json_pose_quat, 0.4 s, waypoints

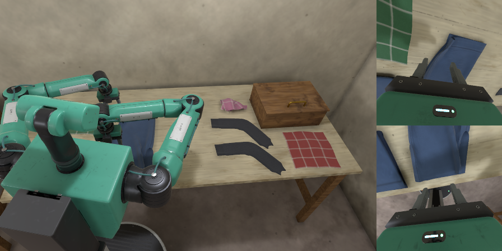R 338 23 224, 1 -5 -100, 27 -96 5, 58. L 672 156 140, 11 -12 -99, 28 -95 15, 58. Base. Camera -328 -397 1169, 67 8 -74, 16 -99 3
{"right": {"position": [0.338, 0.023, 0.224], "rotation": [0.027, 0.991, 0.135, 0.003], "gripper": 0.058}, "left": {"position": [0.672, 0.156, 0.140], "rotation": [0.069, 0.986, 0.143, 0.044], "gripper": 0.058}, "base": [0.000, 0.000, 0.000]}

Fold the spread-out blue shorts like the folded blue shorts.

{"right": {"position": [0.370, -0.023, 0.242], "rotation": [0.002, 0.991, 0.135, -0.003]}, "left": {"position": [0.649, 0.142, 0.171], "rotation": [0.005, 0.991, 0.136, -0.003]}}
